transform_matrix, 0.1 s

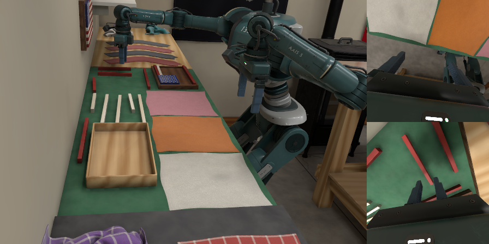R 556 -290 75, -1 0 -100, -31 -95 0, 30. L 219 420 172, 0 0 -100, 0 -100 0, 110. Base. Camera 582 1309 535, -18 -88 -43, -98 17 8
right matrix: 0.952 -0.307 -0.010 0.556 -0.307 -0.952 0.003 -0.290 -0.011 0.000 -1.000 0.075; gripper: 0.030
left matrix: 1.000 0.000 0.004 0.219 0.000 -1.000 -0.003 0.420 0.004 0.003 -1.000 0.172; gripper: 0.110
base: 0.000 0.000 0.000

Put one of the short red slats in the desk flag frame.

right matrix: 0.987 -0.163 -0.006 0.577 -0.163 -0.987 0.004 -0.288 -0.006 -0.003 -1.000 0.074
left matrix: 1.000 0.000 0.004 0.219 0.000 -1.000 -0.004 0.420 0.004 0.004 -1.000 0.172
